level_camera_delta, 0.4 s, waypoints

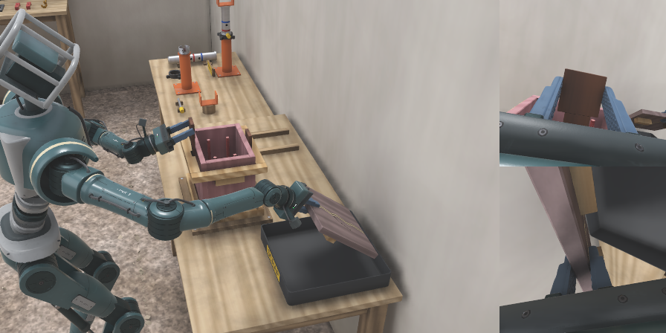R 185 1004 1277, 67 59 45, -59 79 -16, 18. L -208 908 1592, 91 -34 23, 25 0 -97, 53. Base. Camera 1241, 0 56 83, 100 0 0

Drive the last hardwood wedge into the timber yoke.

R500497499501500498482 L499558500500500500490 B500500500
